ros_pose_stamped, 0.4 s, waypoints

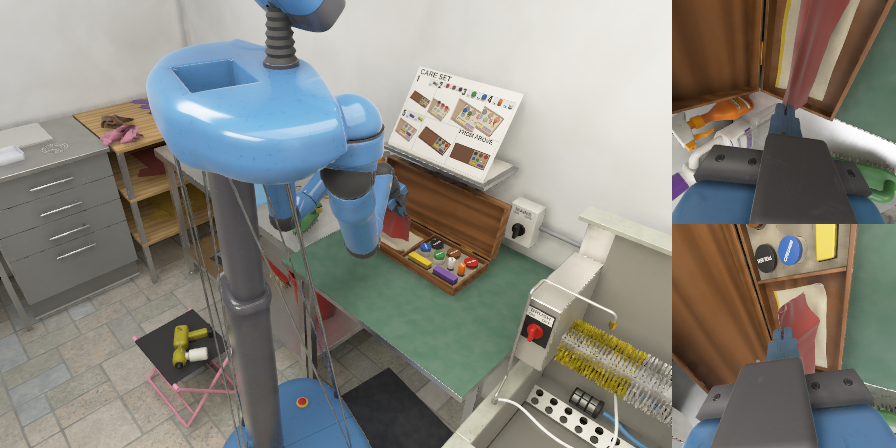R 524 187 1024, 48 11 -87, -84 -21 -50, 2. L 478 369 1024, 48 12 -87, -85 -20 -49, 2. Base. Camera -358 -998 1949, 38 74 -56, 89 -46 0
right_pose: {position: {x: 0.5244, y: 0.1867, z: 1.0236}, orientation: {x: -0.760, y: 0.597, z: -0.160, w: 0.201}}
right_gripper: {position: 0.0022}
left_pose: {position: {x: 0.4777, y: 0.3691, z: 1.0242}, orientation: {x: -0.760, y: 0.598, z: -0.157, w: 0.201}}
left_gripper: {position: 0.0021}
base: {forward: 0.0000, left: 0.0000, turn_left: 0.000}

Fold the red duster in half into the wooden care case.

right_pose: {position: {x: 0.5745, y: 0.1992, z: 1.0210}, orientation: {x: -0.755, y: 0.589, z: -0.177, w: 0.228}}
right_gripper: {position: 0.0056}
left_pose: {position: {x: 0.5280, y: 0.3814, z: 1.0218}, orientation: {x: -0.752, y: 0.592, z: -0.178, w: 0.228}}
left_gripper: {position: 0.0000}
base: {forward: -0.0001, left: 0.0001, turn_left: 0.000}
